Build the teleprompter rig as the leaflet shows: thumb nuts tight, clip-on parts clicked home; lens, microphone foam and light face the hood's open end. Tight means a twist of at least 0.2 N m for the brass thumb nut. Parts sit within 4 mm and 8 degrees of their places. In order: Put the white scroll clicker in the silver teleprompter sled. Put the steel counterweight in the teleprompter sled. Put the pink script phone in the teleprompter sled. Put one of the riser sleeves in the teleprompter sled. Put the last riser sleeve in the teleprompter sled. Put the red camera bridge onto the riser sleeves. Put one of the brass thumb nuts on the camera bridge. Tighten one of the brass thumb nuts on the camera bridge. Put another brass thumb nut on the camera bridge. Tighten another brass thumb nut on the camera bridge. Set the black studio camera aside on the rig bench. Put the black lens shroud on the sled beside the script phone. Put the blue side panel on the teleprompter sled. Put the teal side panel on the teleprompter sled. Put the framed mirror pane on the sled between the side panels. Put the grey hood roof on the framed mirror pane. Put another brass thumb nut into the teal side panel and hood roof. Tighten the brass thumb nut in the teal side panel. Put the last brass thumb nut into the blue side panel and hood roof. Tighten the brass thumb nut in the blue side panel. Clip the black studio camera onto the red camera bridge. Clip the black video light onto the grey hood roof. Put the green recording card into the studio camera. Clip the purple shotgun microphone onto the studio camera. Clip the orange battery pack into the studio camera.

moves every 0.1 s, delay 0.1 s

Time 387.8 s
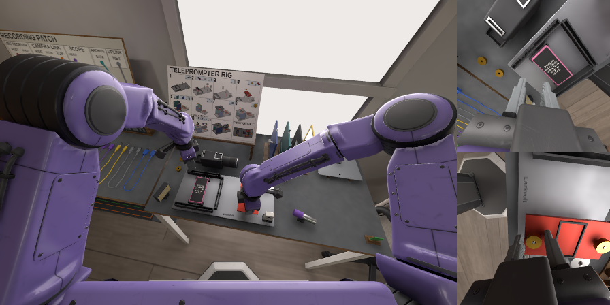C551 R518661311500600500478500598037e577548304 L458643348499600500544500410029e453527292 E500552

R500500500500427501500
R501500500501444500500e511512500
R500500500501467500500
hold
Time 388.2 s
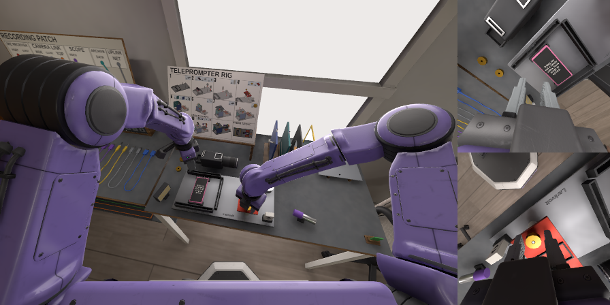C551 R518662311500600499415500553037e582553304 L458643348499600500544500410029e453527292 E500552

R500500500500496500463
hold
hold
hold
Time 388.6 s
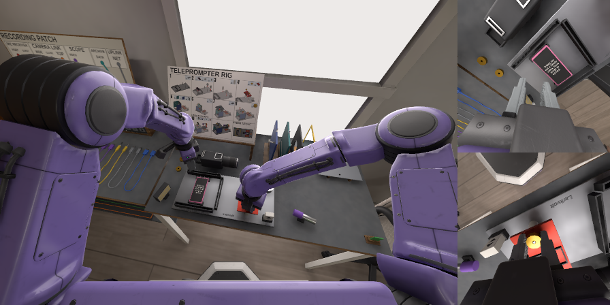C551 R518662311500600500409500542025e583554304 L458643348499600500544500410029e453527292 E500552

R499500501500502500500
R499500501500519500500
R499500501500541500500e493491500
R499500501500561500500
R499500501500570500500e488486499
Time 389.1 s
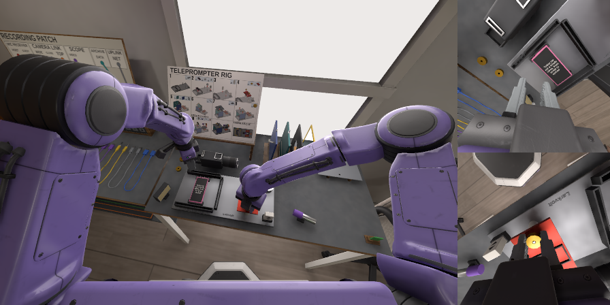C551 R518662311500600500417500556025e581553305 L458643349499600500544500410029e453527292 E500552

R499500501500574500500
R499500501500574500500e485485499
R499500501500575500500
R500500501500575500500e481483498
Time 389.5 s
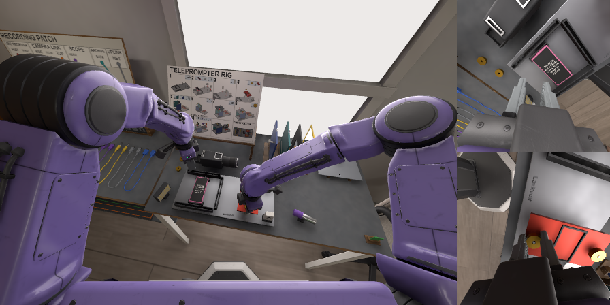C551 R518662311500600500481500598024e577548304 L458643348499600500544500410029e453527292 E500552

R500500501500575500500
R500500501500575500500e477482496
R500500500500574500500
R500500500500574500500
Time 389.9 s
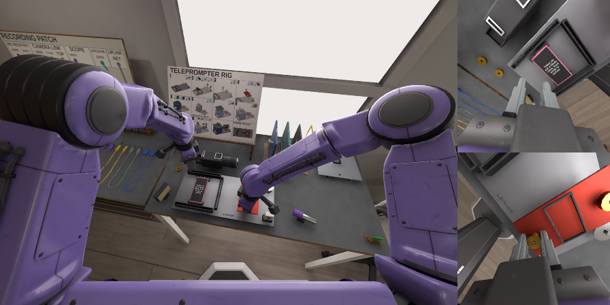C551 R518662311500600500560500580024e571542303 L458643349499600500544500410029e453527292 E500552

R500500500500574500500e470481492
R499500500500574500500
R499500500500574500500
R499500500500574500500e466484489
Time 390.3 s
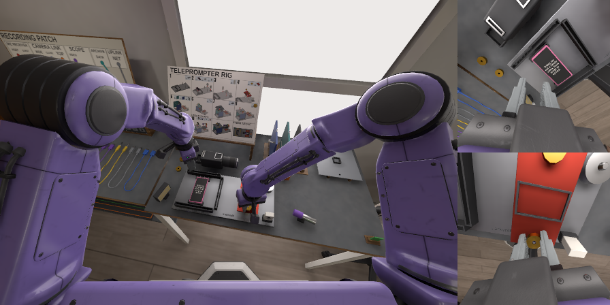C551 R518662311500600501600500510024e561536301 L458643348499600500544500410029e453527292 E500552

R499500500500574500500
R499500500500574500500
R499500500500574500500
R499500500500574500500e471492487
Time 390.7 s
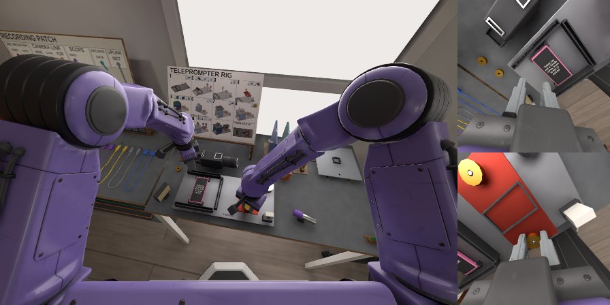C551 R518662311500600500575500433024e550531297 L458643348499600500544500410029e453527292 E500552

R499500500500574500500
R499500501500572500500
R499500501500555500500
R499500501500533500500
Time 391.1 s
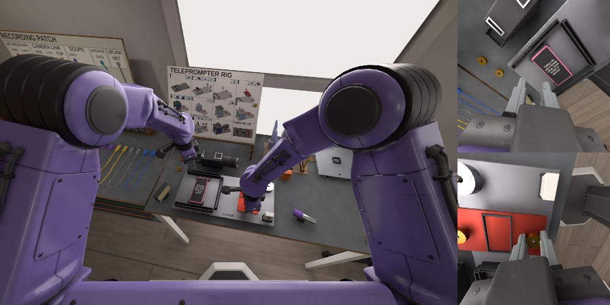C551 R518662311500600500501500400024e541528292 L458643348499600500544500410029e453527292 E500552

hold
hold
hold
hold
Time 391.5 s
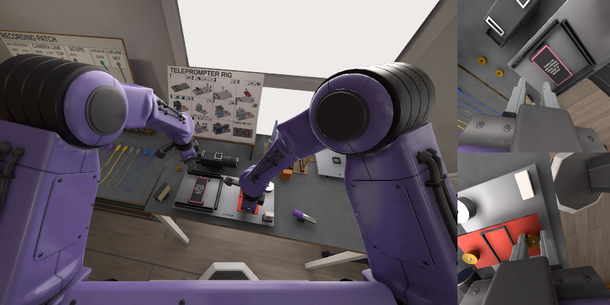C551 R518662311500600500472500404024e538528291 L458643349499600500544500410029e453527292 E500552

R500500500500500500500
hold
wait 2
R500500500500499500513
hold
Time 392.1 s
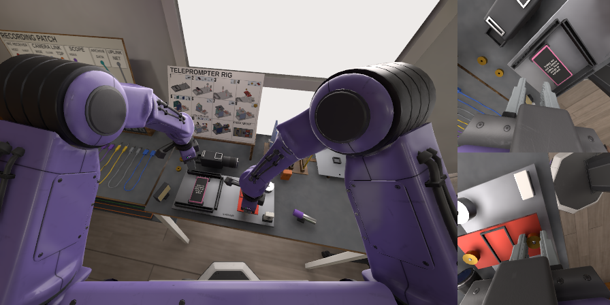C551 R518662311500600500472500404024e538528291 L458643348499600500544500410029e453527292 E500552

hold
hold
R500500500500495500500
R499500500500477500500
R499500501500457500500
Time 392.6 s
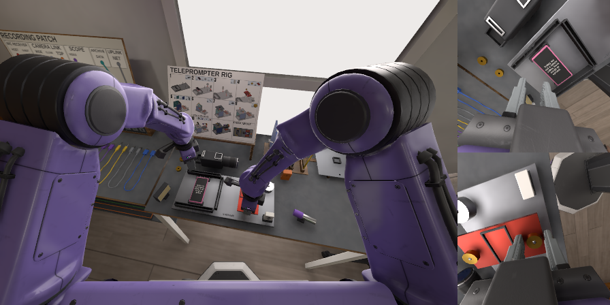C551 R518662311500600500473500404037e538528291 L458643348499600500544500410029e453527292 E500552

R499500501500442500500e519504510
R499500500500436500500
R500500500500434500500
R500500500500434500500e528507512
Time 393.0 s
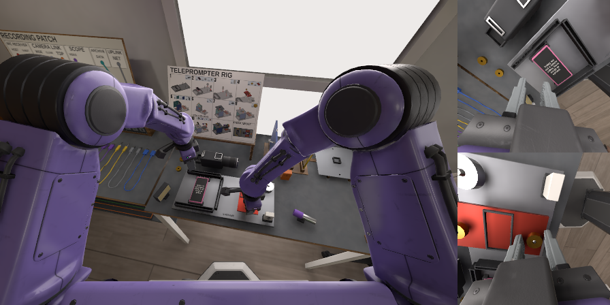C551 R518662311500600500527500404037e543529293 L458643348499600500544500410029e453527292 E500552

R500500500500434500500
R500500500500434500500
R500500500500434500500e534513512
R500500500500434500500
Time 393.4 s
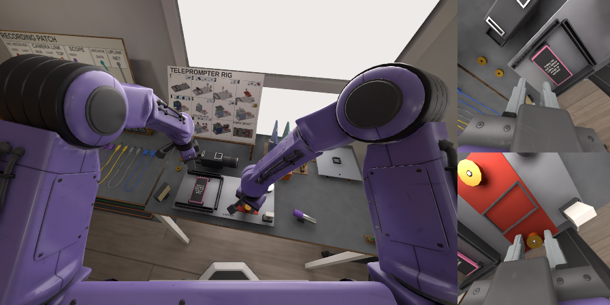C551 R518662311500600500585500448037e552531297 L458643348499600500544500410029e453527292 E500552

R500500500500434500500
R500500500500439500500e530516509
R500499500500457500500
R500500500500477500500
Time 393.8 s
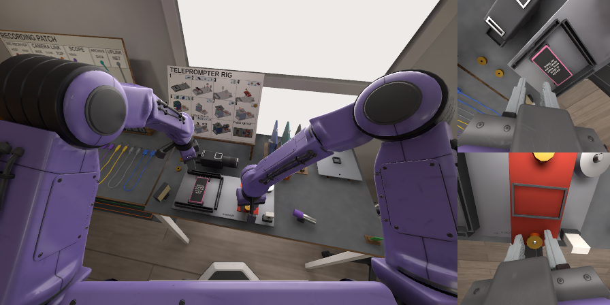C551 R518662311500600500598500518037e562536301 L458643348499600500544500410029e453527292 E500552

hold
R500500500500498500463
hold
hold
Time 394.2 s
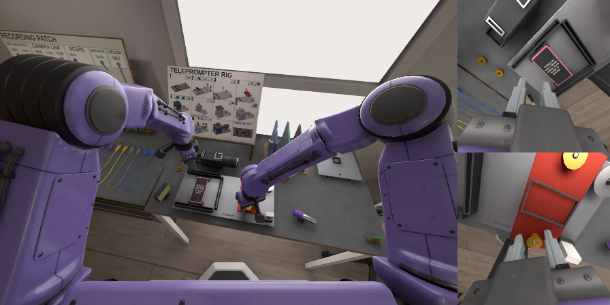C551 R518662311500600500593500538029e565538302 L458643348499600500544500410029e453527292 E500552

hold
R500500500500505500500
R500500500500523500500
R500500500500543500500e481490495
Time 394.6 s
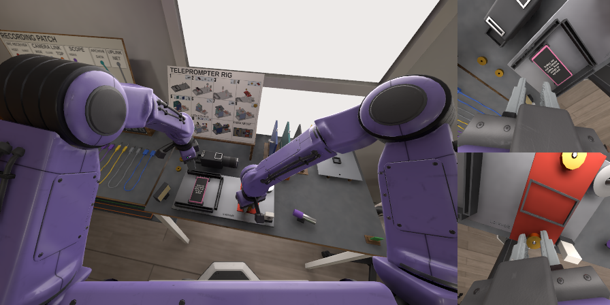C551 R518662311500600500593500536025e565538302 L458643348499600500544500410029e453527292 E500552

R499500500500558500500
R499500500500565500500e471485490
R499500500500567500500
R499500500500567500500
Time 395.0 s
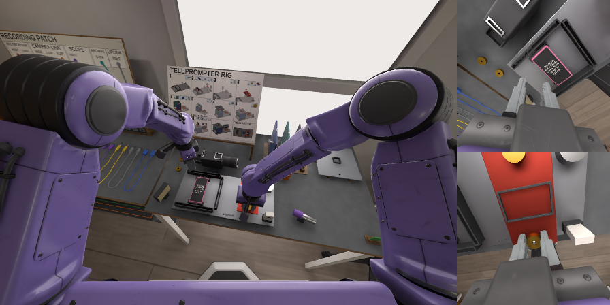C551 R518662311500600500597500475025e558534300 L458643348499600500544500410029e453527292 E500552

R499500500500567500500e468488488
R499500500501564500500
R499500500501553500500
R499500500500540500500e484496493
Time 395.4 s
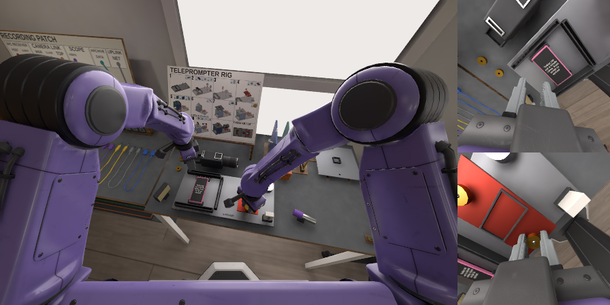C551 R518662311500600500555500416025e548530296 L458643348499600500544500410029e453527292 E500552

R499500501500527500500
R499500501500518500500
R499500501500511500500
hold
